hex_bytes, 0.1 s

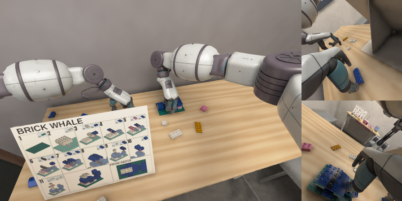R 101 529 466, 0 100 0, 24 0 -97, 42, tips 24 16 153, 21 102 154, 9 54 93. L -144 539 430, 0 100 1, -99 0 12, 46, tips 21 -12 153, 21 -104 154, 9 -55 93. Base. Head 11 46. Camera 595, 0 72 69, 100 0 0

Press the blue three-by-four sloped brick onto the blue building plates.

8007FF7B48008008009FC7FA7F28098008008008008008008008008008008008009BF800800800800800800800800800800800800800800
